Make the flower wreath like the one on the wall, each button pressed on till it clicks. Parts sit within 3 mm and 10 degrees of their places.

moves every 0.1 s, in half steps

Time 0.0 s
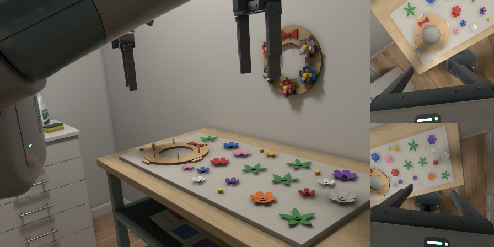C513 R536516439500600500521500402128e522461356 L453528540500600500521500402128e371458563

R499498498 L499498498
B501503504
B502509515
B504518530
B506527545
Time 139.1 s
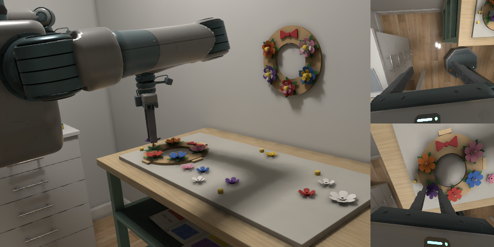C513 R463579553500600499525500403038e514495487 L371528595500600500566500425128e288458576

hold
hold
R501500498
R501504498
R501508498
R501510498
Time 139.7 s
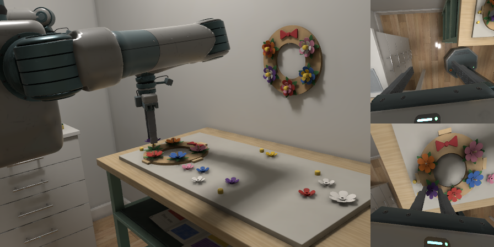C513 R463580553500600499525499403037e514495487 L371528595500600500566500425128e288458576

R501510498
R501510498
hold
R499506498
R499500498502500501497
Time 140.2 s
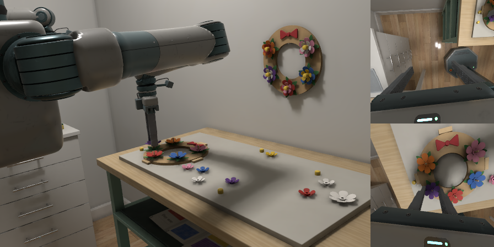C513 R464582553500600499525499403045e514496487 L371528595500600500566500425128e288458576

R499498498502500499497
hold
R501498498500500500497
R501498498500500500500
R501498498500500500497
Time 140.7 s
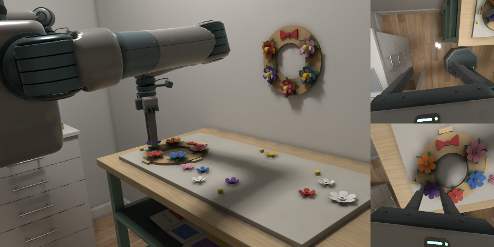C513 R464582553500600500525500403052e514496487 L371528595500600500566500425128e288458576

hold
hold
R499506496500500500509
R499512496
R499518496
R501518498
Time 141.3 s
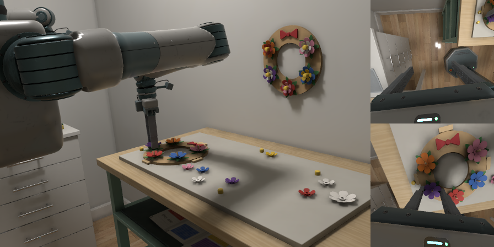C513 R464584553500600500525500403054e514497487 L371528595500600500566500425128e288458576

hold
R501506498500500500510
R499500498500500500509
hold
hold
hold
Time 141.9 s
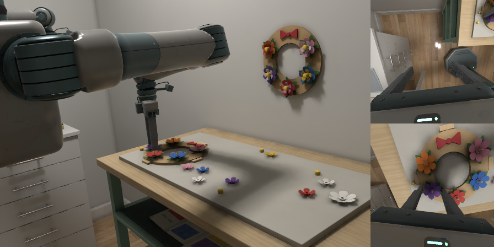C513 R463585553500600500525500403063e514499487 L371528595500600500566500425128e288458576

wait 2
R501482496
R507464492
R527448473
R552444451
R581456426502498501500e563466417
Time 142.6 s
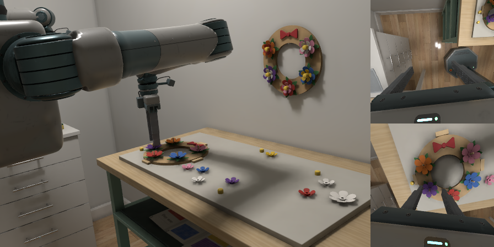C513 R467579550500600500525500403063e517495484 L371528596500600500566500425128e288458576

R601474409500498500497
R612488398500498500500
R615496397500498500497
R615498397
R614498395498498499497
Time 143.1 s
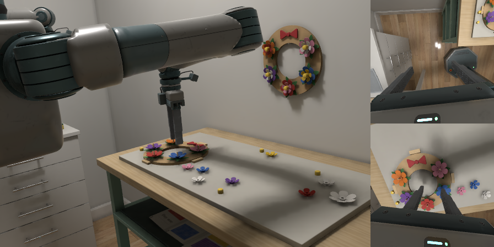C513 R488576532500600501526501403057e532492461 L371528595500600500566500425128e288458577

R614498395498498499500e547494372
R616498395498498499497e543496367
R616498395500498500500e534496368
R616498395500498500497e528500368
R616500395e520504372
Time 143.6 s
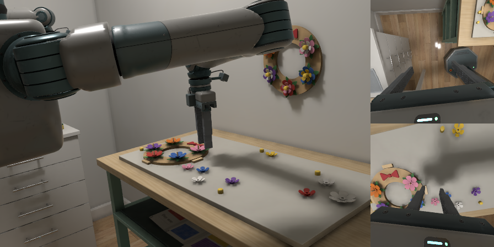C513 R510576512500600501527501404048e540491434 L371528595500600500566500425128e288458577

R616498395498498499497e514502372
R616498395e508506379
R616498395498498499500e502506384
R616498395500498500500e497508386
R616500395e493508393
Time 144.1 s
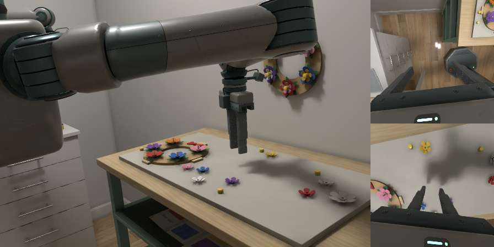C513 R533576493500600500529500404045e542492409 L371528595500600500566500425128e288458577

R616500395501498498500e489506398
R616500395e486504408
R616498395499498498500
R616498395498498499500
R615498397
